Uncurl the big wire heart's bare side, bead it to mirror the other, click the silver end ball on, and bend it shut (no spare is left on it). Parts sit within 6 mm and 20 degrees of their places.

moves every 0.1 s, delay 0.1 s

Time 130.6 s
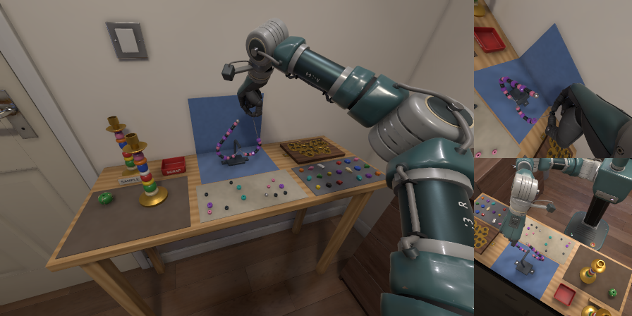C534 R513551385527596507448508585002t517533607i518556608m507545564r489542557l478541552e573532313 E482533

R499497498t501497499i500503499
R498493498t500497500e498494498
R495486498t500496500i499507500m500499504r500500502l500500502
R494482495t500498500m500500506r500500504
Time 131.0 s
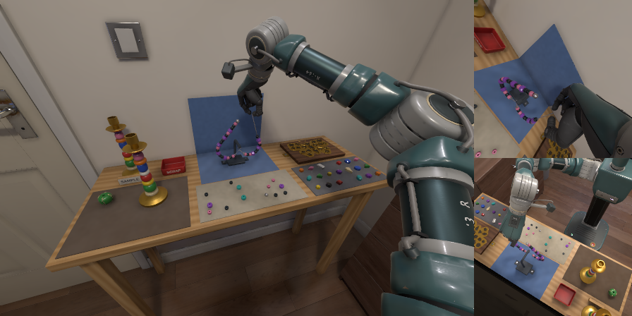C534 R513550385527596507448508585007t517530607i518560607m507545564r489542557l478541552e573531313 E482533

R498486483m500500506r500499504l501497504
R502494470500500501500m500500506l500499503
R506498457500500503500r501498504l500500503
R507500449499500504500l500500503
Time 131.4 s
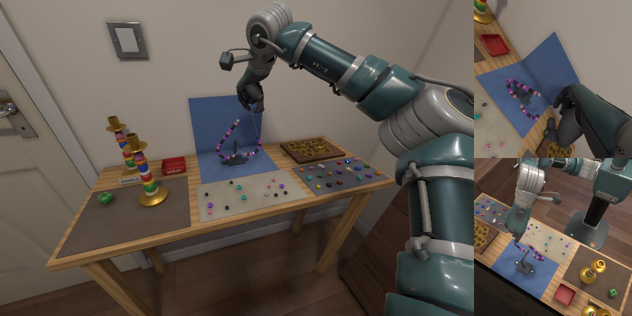C534 R513545377526596508448507585011t517529606i517565608m507544572r490541562l478540556e575529311 E482533

R505505446498500505500m500500501r500499503l501500502
R500511448498500505500r500500502l501499502
R492522455498500505500
R485532463498500505500m500500501
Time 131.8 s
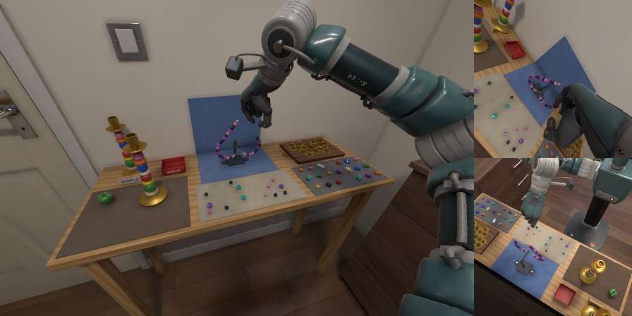C534 R514549356519598506447505585011t517529606i517565608m507544574r490540565l479539559e587532305 E482533

R480540472497500505500e509512498
R478543477497500505500
R477544480498500506500
R476544480499500506500
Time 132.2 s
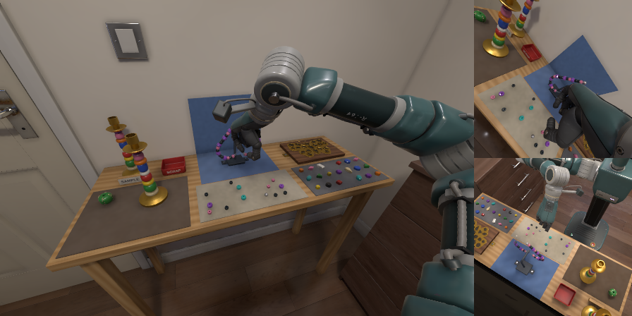C534 R506566345512599503447503585011t517529606i517565608m507544574r490540566l479539560e591537304 E482533

R477544480499500505500
R478544481498500505500
R482542484498500506500e499514505
R488539489499500505500
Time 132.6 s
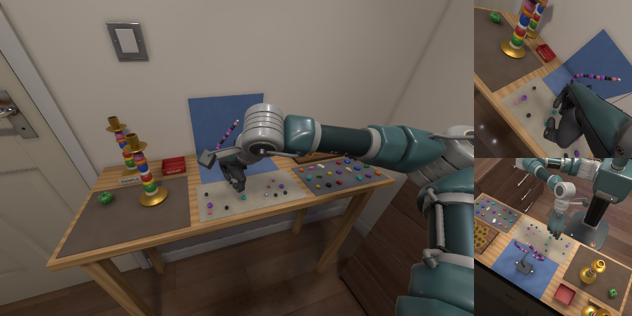C534 R496585337504600501447501585011t517529606i517565608m507544574r490540566l479539560e590543307 E482533

R495531494499500503500
R498522497499500502500
R499511499
hold
